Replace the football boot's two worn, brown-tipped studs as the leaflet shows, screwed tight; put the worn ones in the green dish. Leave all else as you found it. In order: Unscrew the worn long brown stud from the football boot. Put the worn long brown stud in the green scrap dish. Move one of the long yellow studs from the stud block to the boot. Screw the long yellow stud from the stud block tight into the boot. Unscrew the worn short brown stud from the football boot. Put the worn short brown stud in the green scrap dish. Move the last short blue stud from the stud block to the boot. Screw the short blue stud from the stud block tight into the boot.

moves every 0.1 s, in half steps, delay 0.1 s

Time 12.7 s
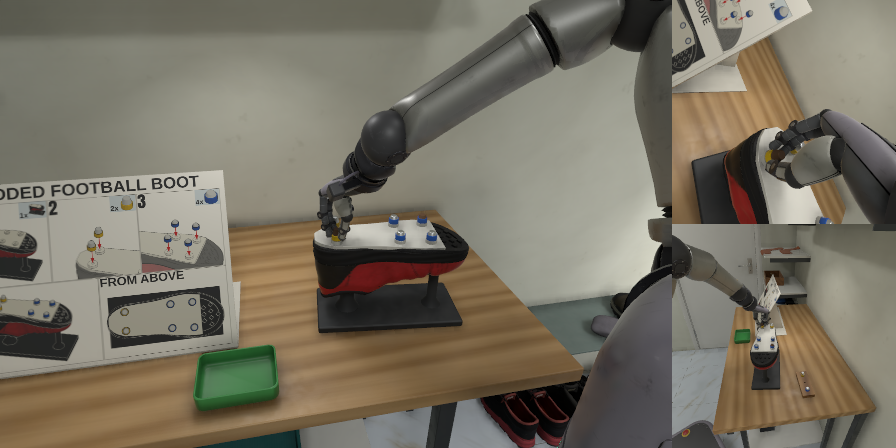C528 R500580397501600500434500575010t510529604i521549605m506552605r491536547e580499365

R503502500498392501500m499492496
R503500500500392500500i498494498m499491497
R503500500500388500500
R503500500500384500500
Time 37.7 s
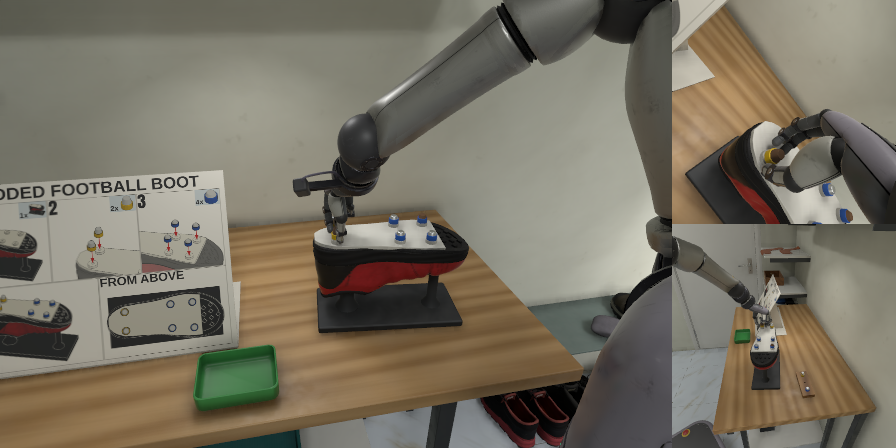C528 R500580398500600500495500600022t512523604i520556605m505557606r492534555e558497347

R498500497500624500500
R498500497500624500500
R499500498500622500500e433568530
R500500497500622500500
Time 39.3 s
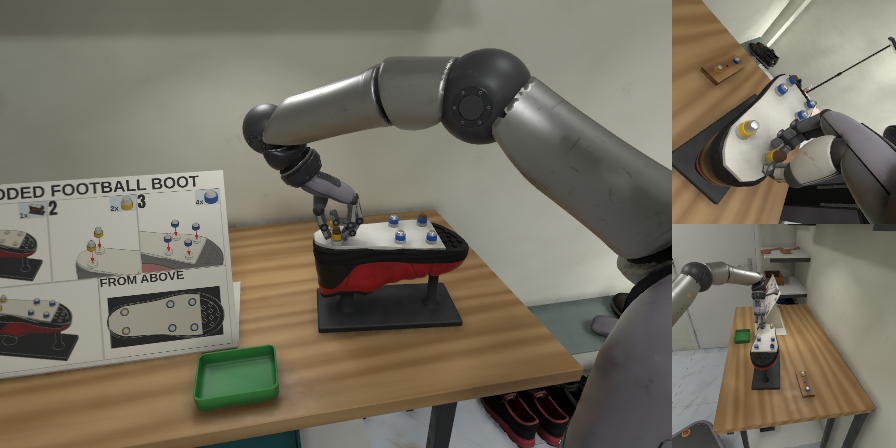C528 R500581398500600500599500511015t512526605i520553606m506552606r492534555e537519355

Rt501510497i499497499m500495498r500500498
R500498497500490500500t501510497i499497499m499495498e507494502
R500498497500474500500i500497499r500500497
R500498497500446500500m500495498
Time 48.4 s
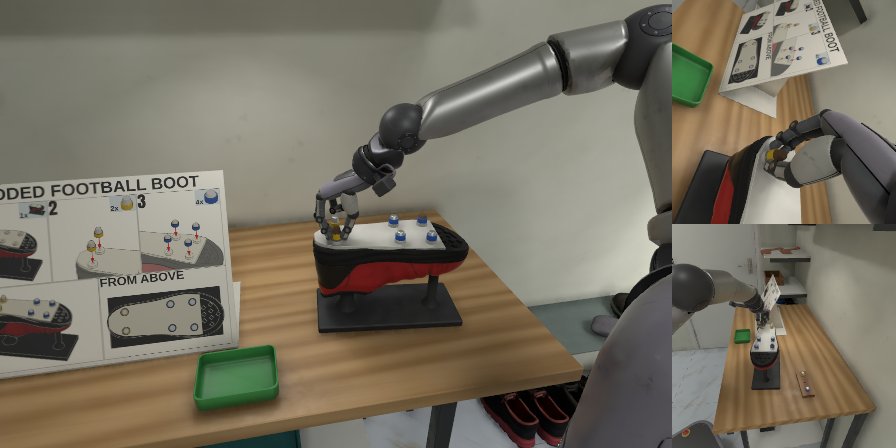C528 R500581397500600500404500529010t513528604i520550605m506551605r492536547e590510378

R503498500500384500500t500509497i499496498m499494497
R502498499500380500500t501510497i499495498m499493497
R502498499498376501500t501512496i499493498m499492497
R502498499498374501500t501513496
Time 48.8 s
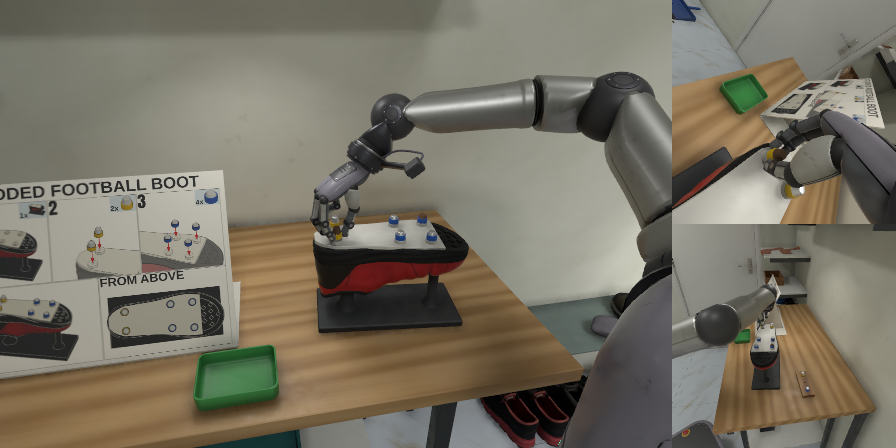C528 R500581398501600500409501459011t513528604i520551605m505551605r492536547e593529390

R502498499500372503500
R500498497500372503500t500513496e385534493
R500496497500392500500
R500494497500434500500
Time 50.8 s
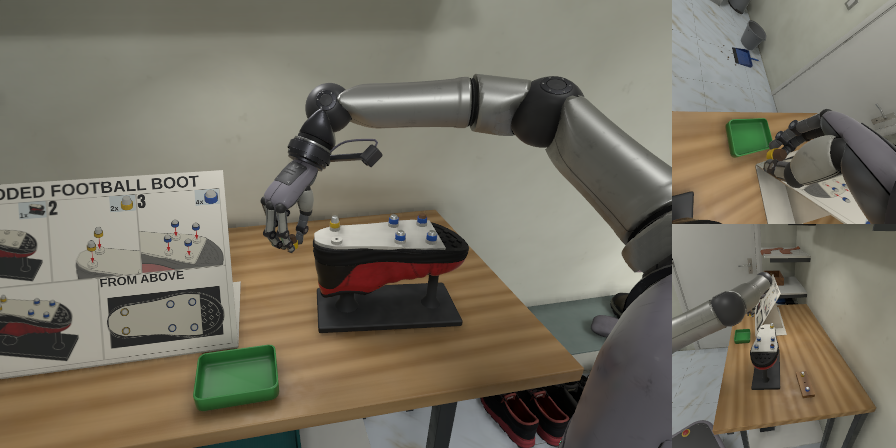C528 R482577380501600500428501431010t513528604i521550605m505551605r492536547e569530388

R441596437500566503500
R442600438501566502500
R445600443501564502500
R452596449501560502500
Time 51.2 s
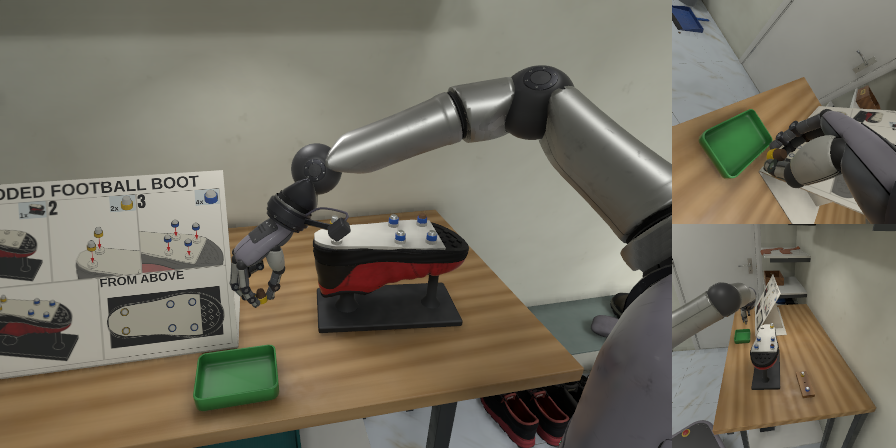C528 R471594370501600500406501465010t513528604i520550606m505551606r492536547e563526383

R464584462501552502500
R478566477501540502500
R490544490501526502500
R498522497t501511496i499494497m500494497
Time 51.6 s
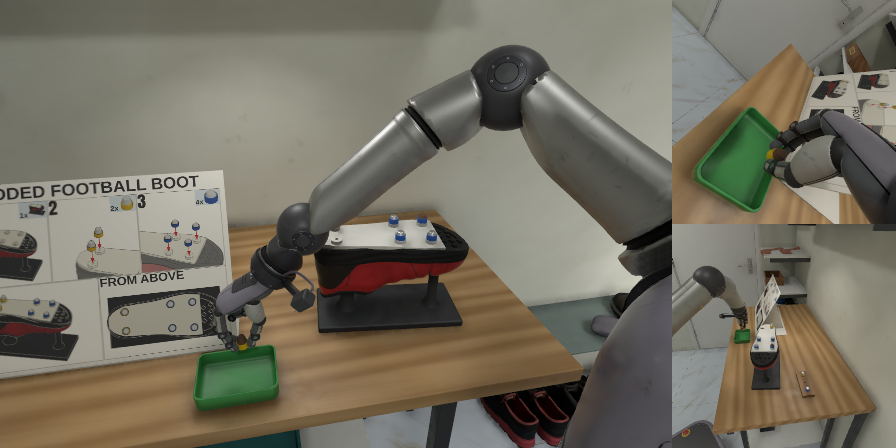C528 R465610363500600500400500495010t513528604i520550606m505551606r492536547e546519367

Rt501509497i499495498
hold
Rm500495498
Rt500510497
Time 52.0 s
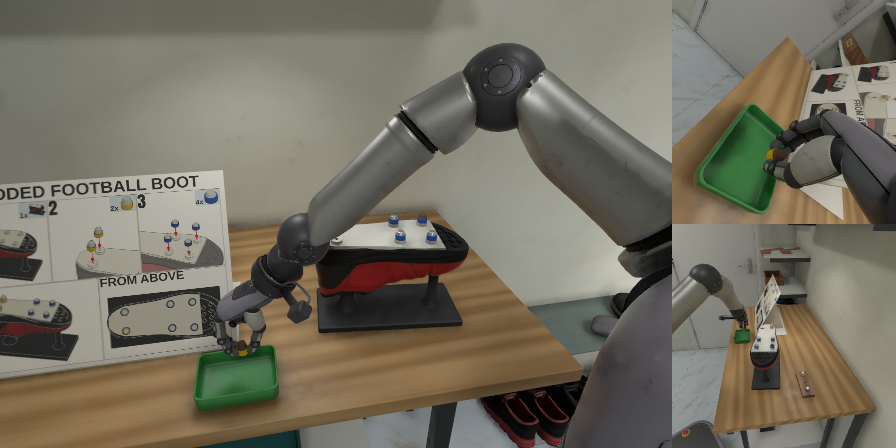C528 R465611364500600500400500497011t513527604i520550605m505550605r492536547e545518365

R499506498
R499518498
R499532498
R499546498
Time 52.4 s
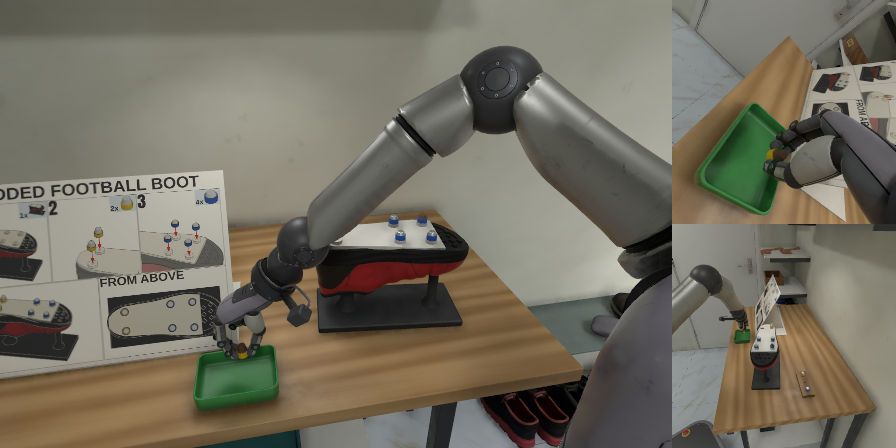C528 R465613364500600500400500497011t513527604i520550605m505550605r492536547e544519365

R499548498
R499540498
R499526498
hold
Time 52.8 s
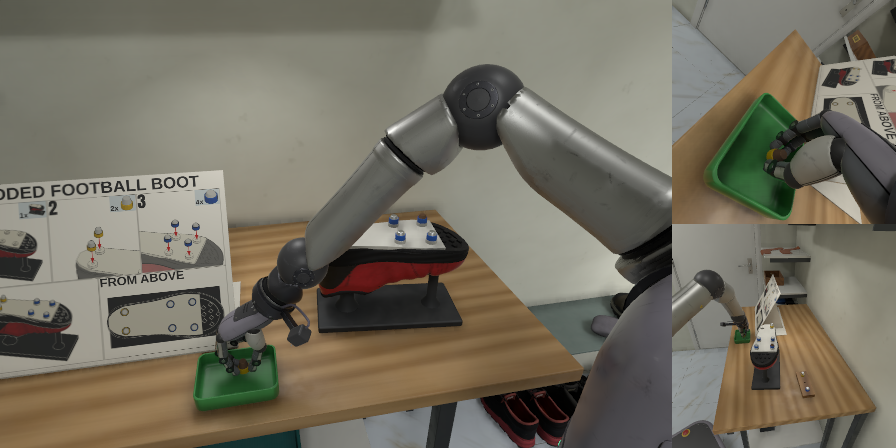C528 R464620363500600500400500497011t513527604i520550605m505550605r492536547e540524365

hold
hold
Rt500508498i500496499m500496499
Rt500503499i500499499m500499499
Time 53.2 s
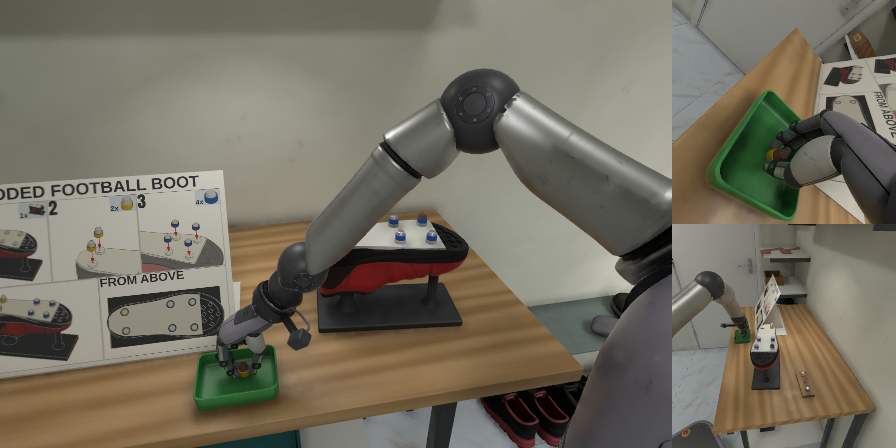C528 R464622364500600500400500497011t513527604i520550605m505551605r492536547e540525364

Rt500499500i500501500m500501500
Rt500498500i499502500m500502500
Rt500497500i499503500m500503500
Rt500496500i500504500m500504500
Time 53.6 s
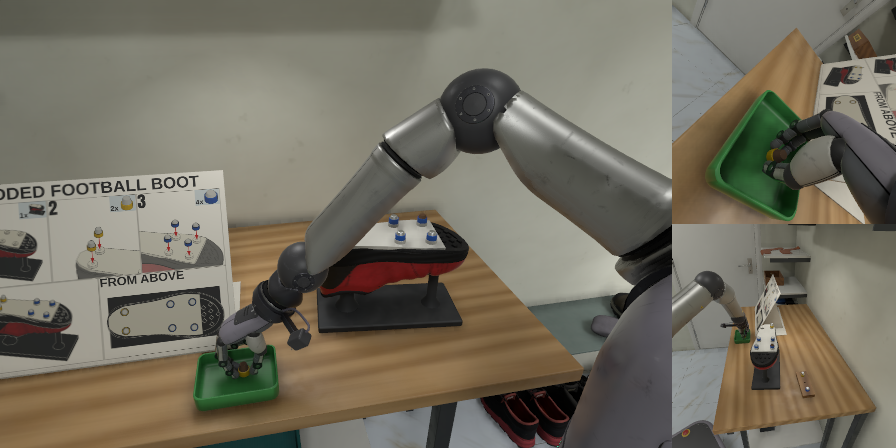C528 R464621364500600500400500497016t513525604i519553605m505553606r492536547e540525364

Rt500495500i500506500m500506500r500499503
Rr500498505
Ri500503500m501503500r500498505
Rr500499505
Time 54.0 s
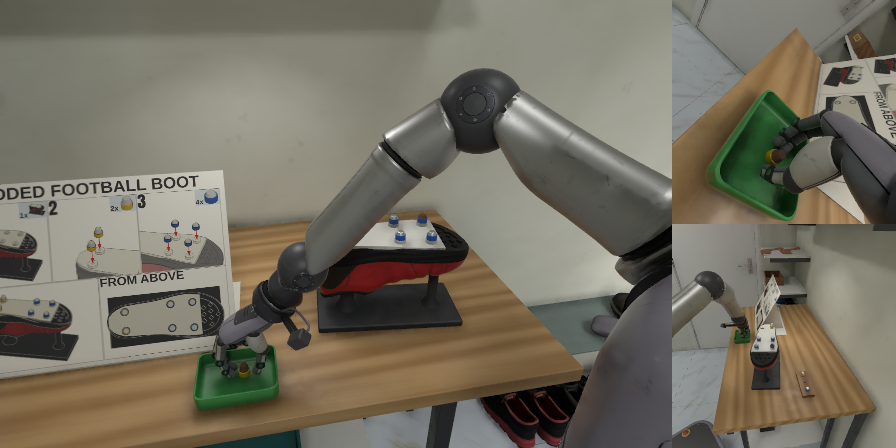C528 R464621364500600500400500497025t513521604i519558605m505558606r492534551e540525364

R500496497t500499500
R500478497
R500452497r500500501
R500418500500498500500
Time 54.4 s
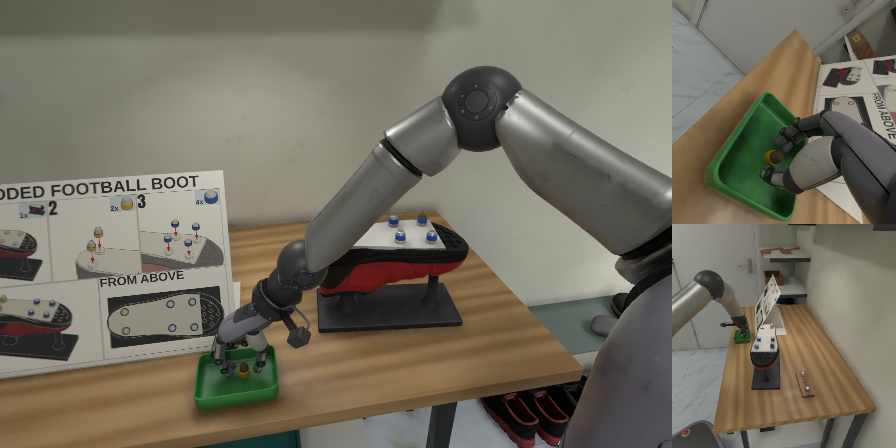C528 R464619363500600500400500497027t513520604i520559605m505559606r492534555e540524364

R500390500500496500500
R502376499500494500500
R502370499500494500500e561462522
R502368499500494500500e557468520
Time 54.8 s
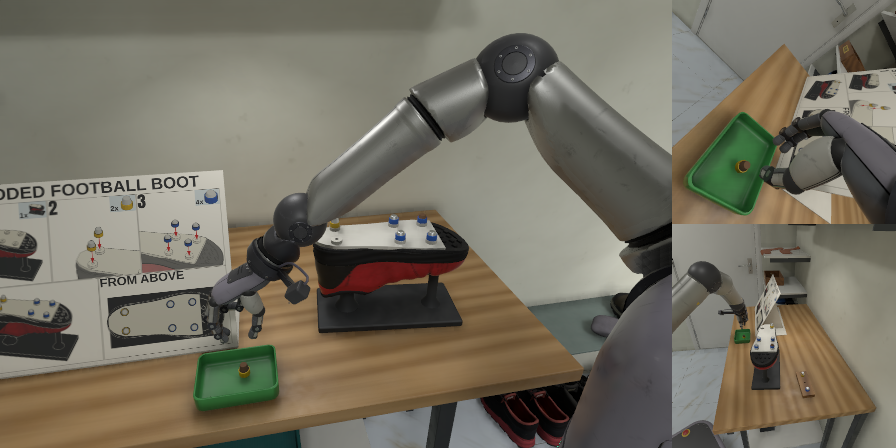C528 R464601364500600500400500495027t513520604i520559605m506559606r492533555e548516366

R501368502500494500500
R509374508499494498500
R519382518499494498500
R541414545500494500500
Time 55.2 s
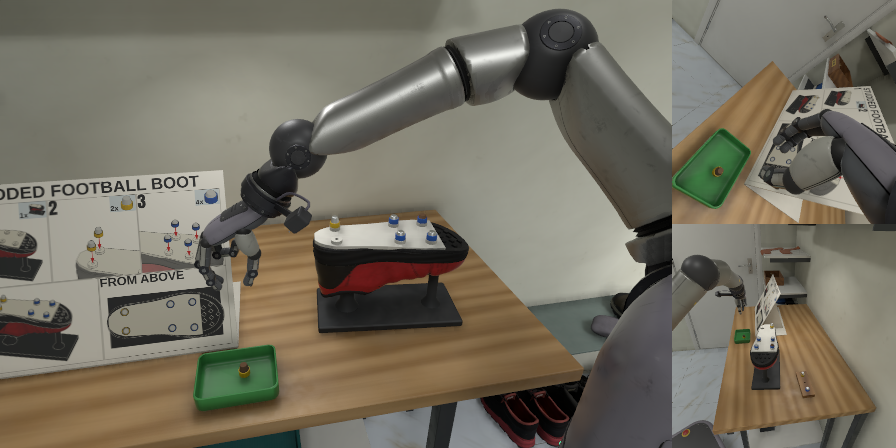C528 R465578365500600500400500491027t513520604i520559605m506559606r492533555e558511369

R564452570500494500500
R578482589
R584494597500496500500
R586498596500494500500
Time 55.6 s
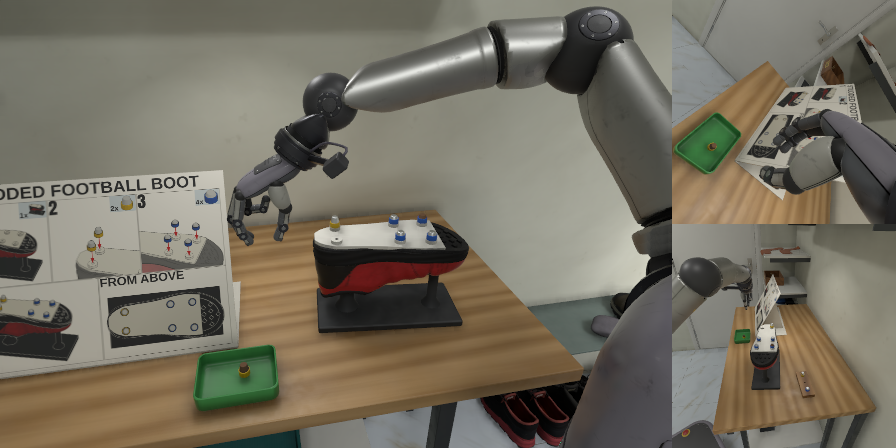C528 R476569377500600500401500488027t513520604i520559605m506559606r492533555e570510375

R586500596
R586500596499494498500
R584500597500494497500e569542533
R583500595502494499500
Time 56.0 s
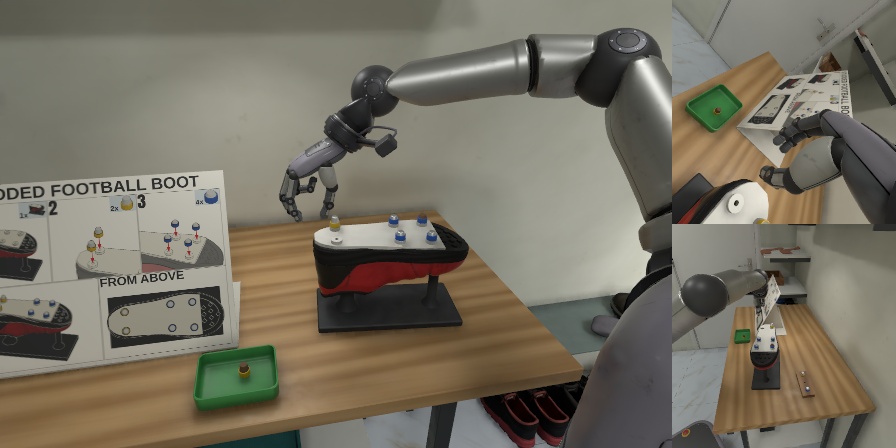C528 R494569397500600500401500484027t513520604i520559605m506559606r492533555e588518384

R584500597502494499500
R585498594
R585500594499496498500
R584510592500494500500
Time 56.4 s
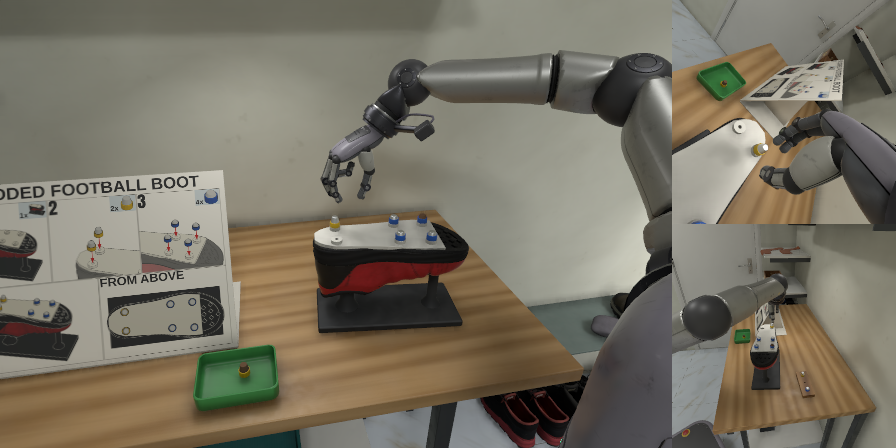C528 R507569412500600500402500481027t513520604i520559605m506559606r492533555e595523387

R580526590
R571554579502494499500
R560580568
R553598558500494497500
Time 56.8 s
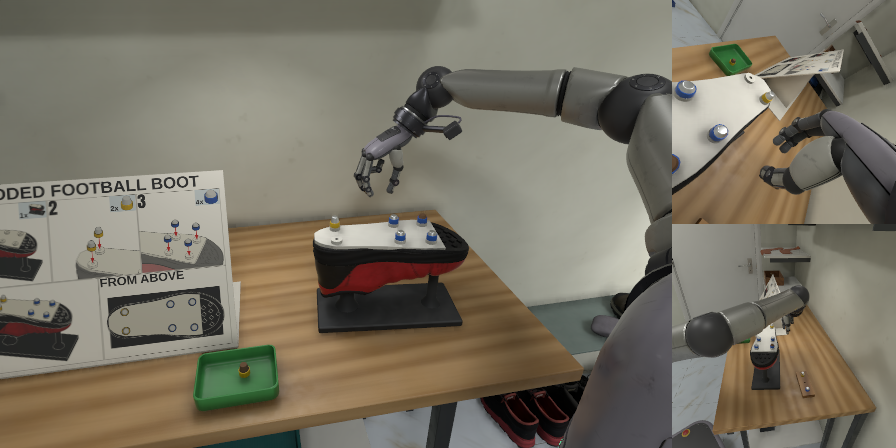C528 R521576428500600500402499478027t513520604i520559605m506559606r492533555e601529389

R548602554
R547604553500494500500
R547604553
R544600549503494500500
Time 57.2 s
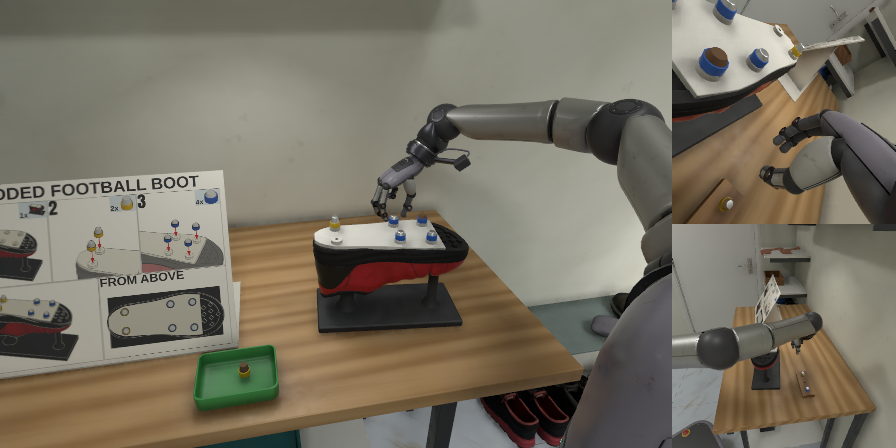C528 R530594438500600499403500475027t513520604i520559605m506559606r492533555e601538392

R539592543
R526574528502496499500
R514556515
R505532504
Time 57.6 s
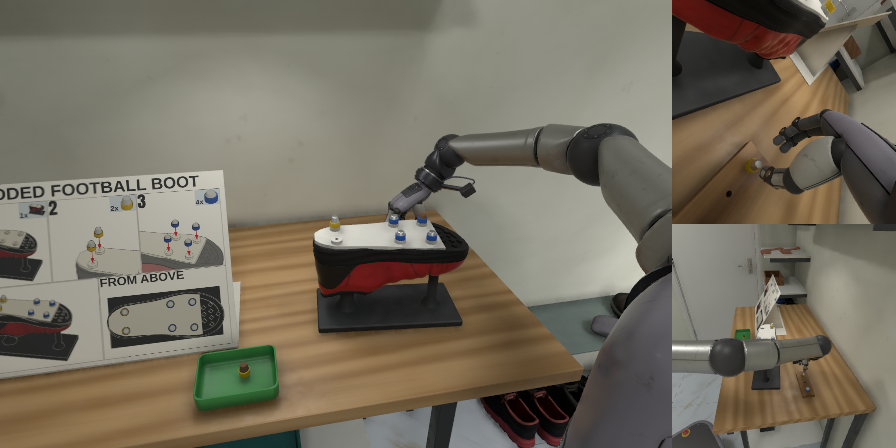C528 R537610446500600500404500472027t513520604i520559605m506559606r492533555e597547394

hold
hold
hold
hold
R500510497
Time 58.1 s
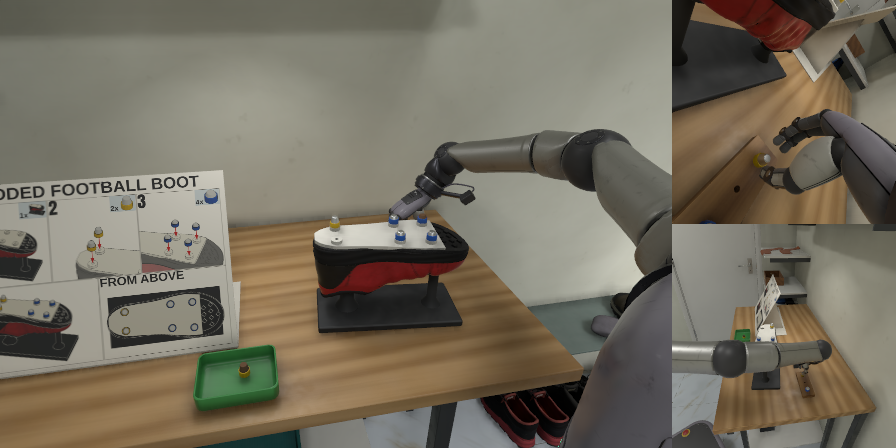C528 R537613446500600500404500472027t513520604i520559605m506559606r492533555e596549395

R500522497
R500530497
R499528498
R499522496
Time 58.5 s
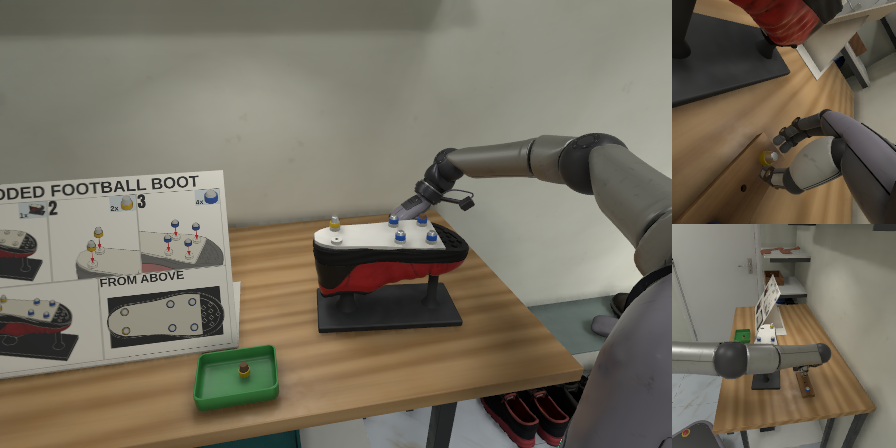C528 R537617446500600500404500472027t513520604i520559605m506559606r492533555e595551395

R499514496
hold
hold
hold
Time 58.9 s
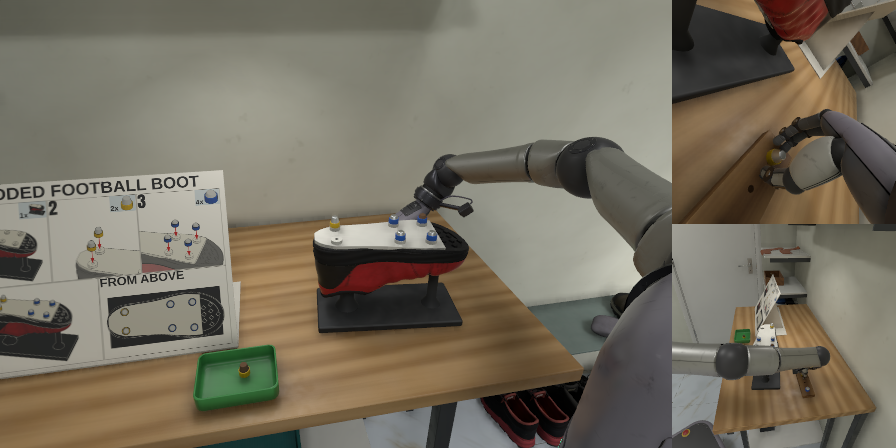C528 R537620446500600500404500472027t513520604i520559605m505559605r492533555e594552395

Rt500508500i500492500m500495500
Rt500510500i500490500
Rt500505500i500495500m500495500
R500500500t500504500i500496500m500495500
Rt500499500m500494500
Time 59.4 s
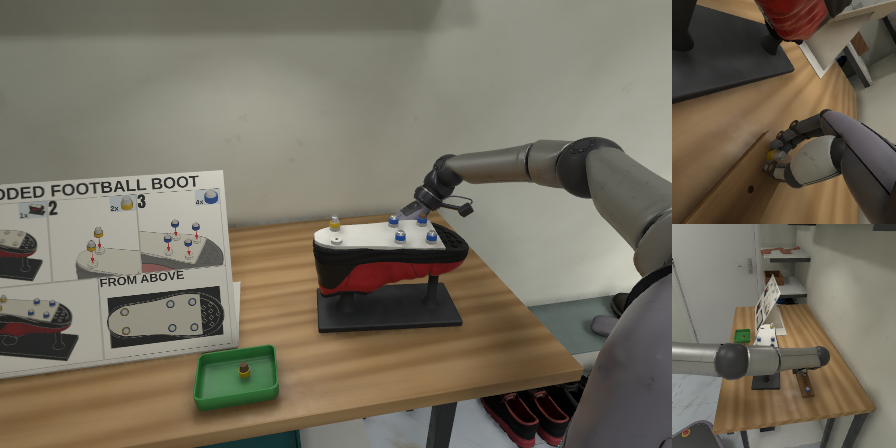C528 R537620446500600500404500472014t513527604i520551606m505555605r492533555e595552395

Rt500502499i500498499m500499499
Rt501508497i499497498m500497498r500501499
Rt501515495i499495498m499496497r500500497
Rm499494498
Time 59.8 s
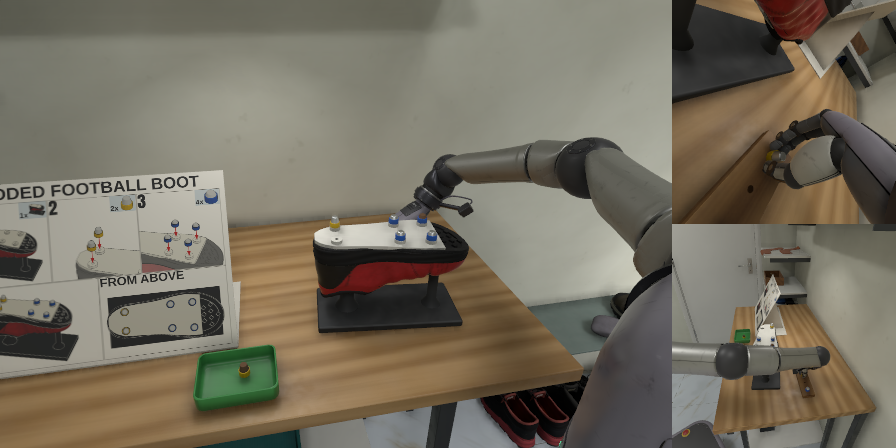C528 R537620446500600500404500472012t513527604i520550605m506553605r492534555e594552395

Rt500508498i500496499m500496499r500500498
R499494498t500509497m500495498r500500498
R499488498t500507498m500496498r500500498
R500476497r500500498e512498499
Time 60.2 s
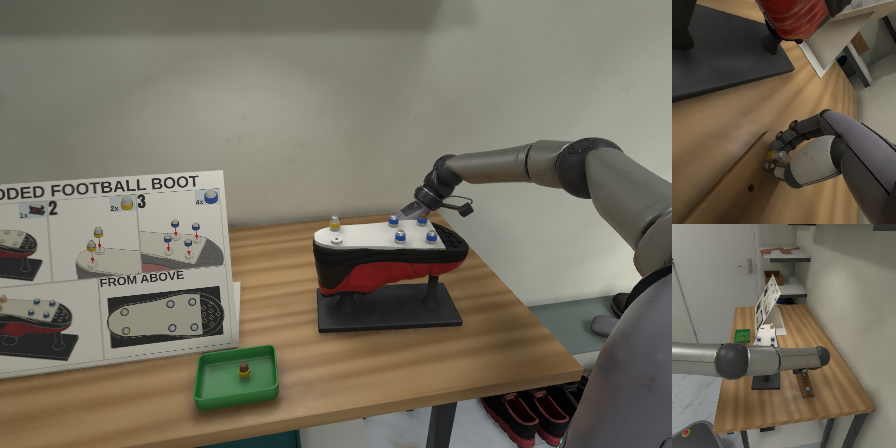C528 R537620446500600500404500472011t513528604i520550605m505553605r492534552e594552395

R500466497r500500498e513494498
R499468496i499497499r500500498e509490498
R499478498
hold
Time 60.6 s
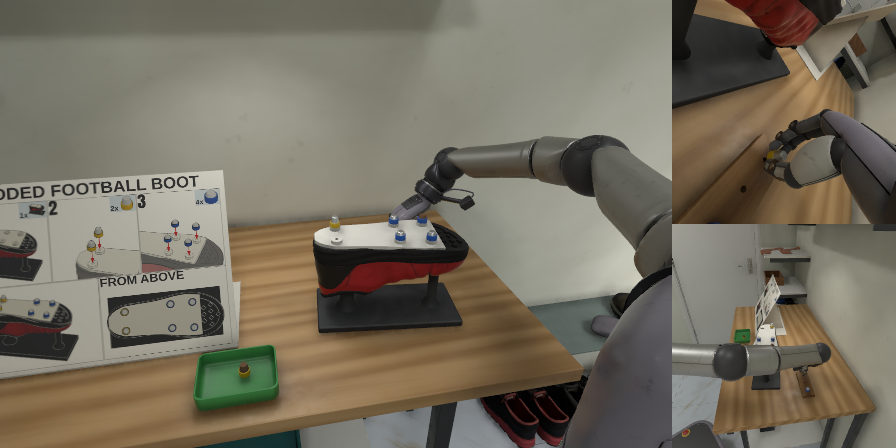C528 R537615446500600500404500472011t513528604i520549605m505553605r492534549e596551395

Rr500501499
R500498497
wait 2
R497474492500492500500r500501499
R492448489500482500500
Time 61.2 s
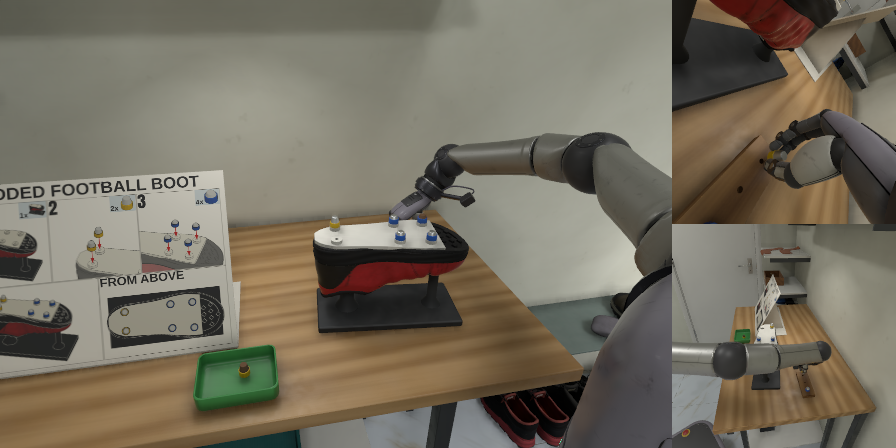C528 R537614446500600500404500472011t513528604i520549605m505553605r492535548e596550395

R485414479500470500500
R479392471500462500500
R474376465500458500500
R473374460500456500500t500509497m500495498r500501500
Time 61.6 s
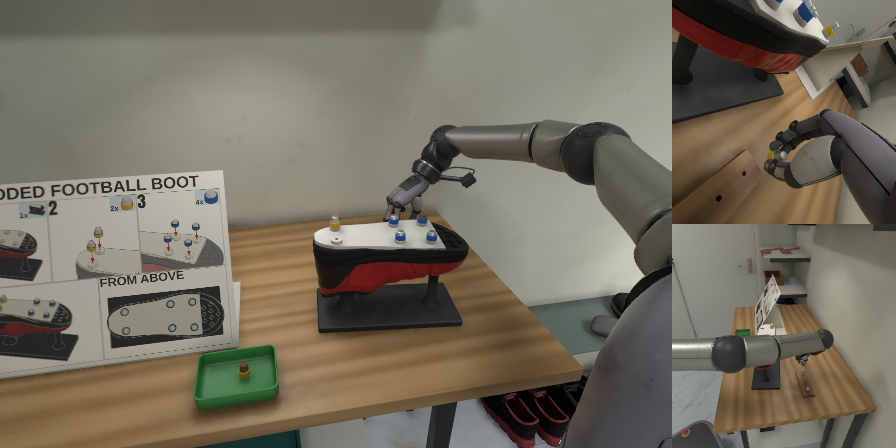C528 R534599442500600500411500455011t513528604i520549605m505553605r492536547e593543394

R468378454500456500500t500510497i499496499m500494498
R462386446500456500500t500512496i499495498
R450402433500456500500
R439422418500456500500t501509497
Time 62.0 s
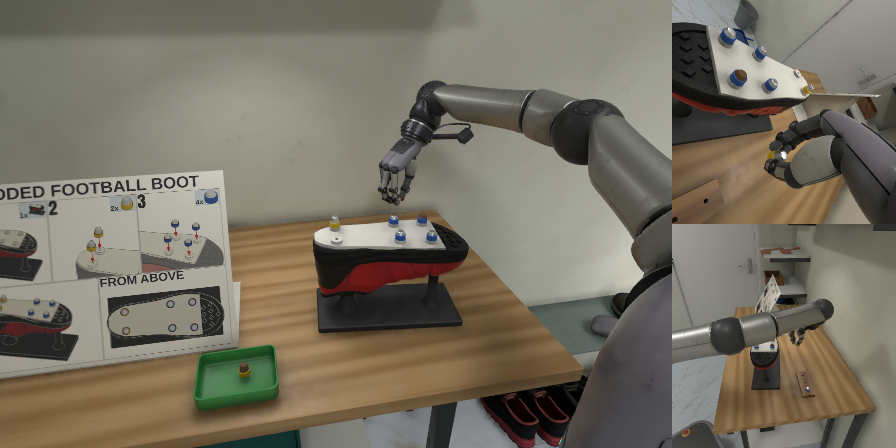C528 R529580436500600500424500435010t512529604i520549605m505553605r492537547e587537393

R428450404499454498500t501507498i499497499m500495498
R424474397499456498500e462484489
R420490392499456498500
R421498394500456500500
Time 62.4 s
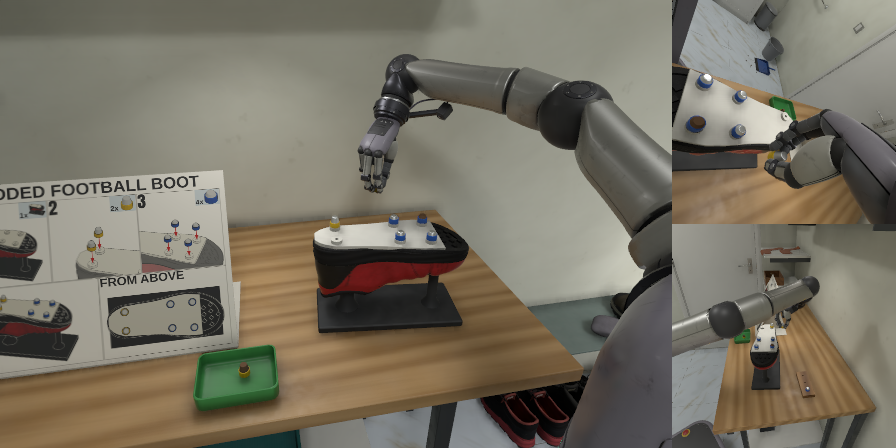C528 R517569420500600500445500416010t512528604i520549605m505553605r492537547e580531390

R428506399498458501500
R435512409498462501500
R454522435498472501500
R471526461500480500500
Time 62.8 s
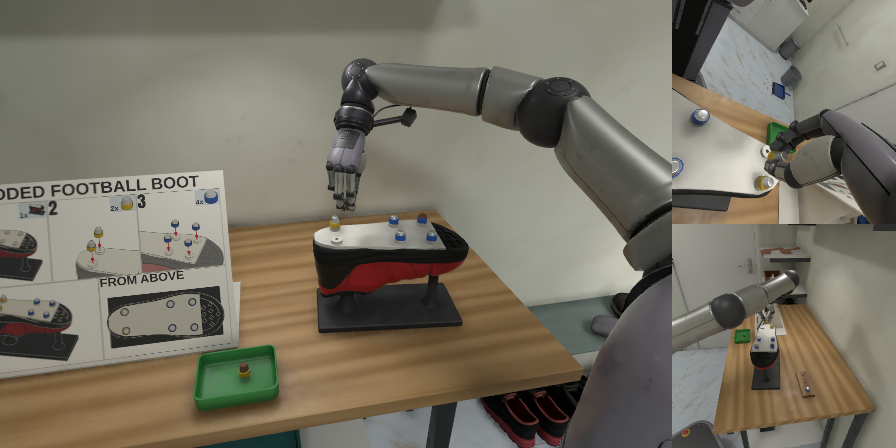C528 R503571401500600500471500404010t512528604i520549605m505553605r492537547e569530388

R488520481
R497510492
hold
hold
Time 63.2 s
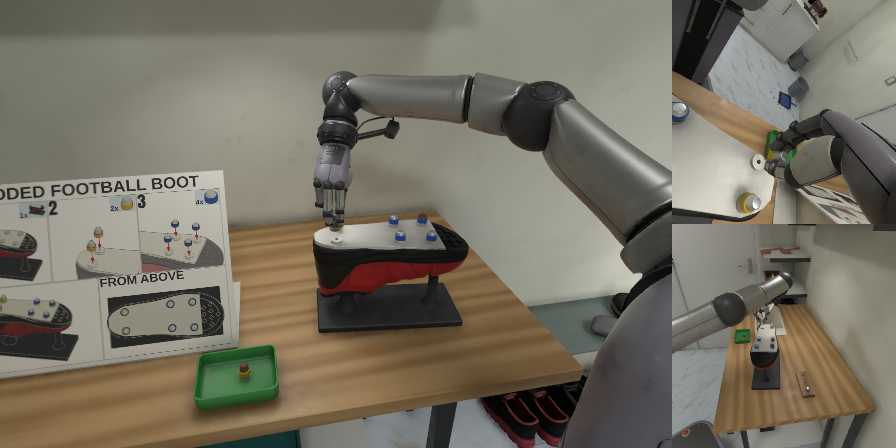C528 R500574398500600500477500403010t512528604i520549605m505553605r492537547e568531388

hold
R500500497
R502504499
R502508499
R503512500
